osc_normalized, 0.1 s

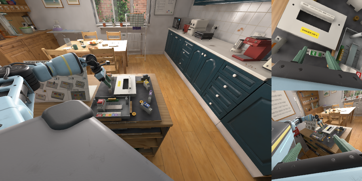R 355 -157 417, 7 96 -27, 100 -8 -2, 110. L 491 538 103, 31 -29 -91, -69 -72 0, 62. Base. Head 35 42. Camera 144 48 530, 61 42 -67, 57 -82 0

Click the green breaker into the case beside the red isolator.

[0.000, 0.000, 0.000, 0.000, 0.000, 0.000, -1.00, 0.001, -0.001, -0.033, 0.000, 0.000, 0.000, -0.13, 0.000, 0.000, 0.000, 0.000, 0.000]
